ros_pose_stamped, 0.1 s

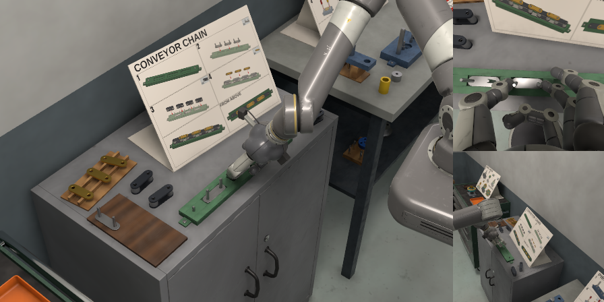R 557 58 47, 53 -6 -85, -13 -99 -1, 54, tips 0 -42 176, 30 51 178, 0 35 178, -30 -25 119. Base. Camera -52 1139 1210, 39 -63 -67, -85 -52 0
pose: {position: {x: 0.5566, y: 0.0582, z: 0.0471}, orientation: {x: 0.959, y: -0.066, z: 0.276, w: 0.013}}
gripper: {position: 0.0536}
thumb: {thumb_x: 0.0000, thumb_y: -0.0416, thumb_z: 0.1756}
index: {index_x: 0.0303, index_y: 0.0510, index_z: 0.1778}
middle: {middle_x: 0.0000, middle_y: 0.0354, middle_z: 0.1783}
ring: {ring_x: -0.0303, ring_y: -0.0254, ring_z: 0.1194}
base: {forward: 0.0000, left: 0.0000, turn_left: 0.000}

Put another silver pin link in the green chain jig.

pose: {position: {x: 0.5596, y: 0.0578, z: 0.0459}, orientation: {x: 0.970, y: -0.065, z: 0.235, w: 0.020}}
gripper: {position: 0.0398}
thumb: {thumb_x: 0.0000, thumb_y: -0.0404, thumb_z: 0.1756}
middle: {middle_x: 0.0000, middle_y: 0.0339, middle_z: 0.1778}
ring: {ring_x: -0.0303, ring_y: -0.0255, ring_z: 0.1202}
